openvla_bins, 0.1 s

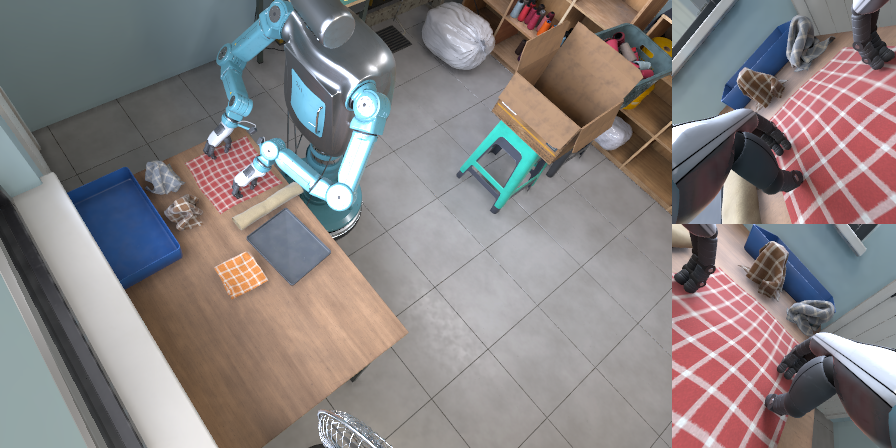R -439 -269 1797, -14 47 87, -81 45 -37, 36, tips 15 22 124, 21 73 125, 4 73 125. L -330 -124 1734, -14 48 87, 81 -45 37, 35, tips 15 -21 124, 21 -71 125, 4 -72 125. Base. Camera 1505, 13 -48 -87

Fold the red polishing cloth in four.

128 128 128 128 128 128 98 128 128 128 128 128 128 128 128 128 128 128 128 128 128 128 97 128 128 128 128 127 128 128 128 128 128 128 128
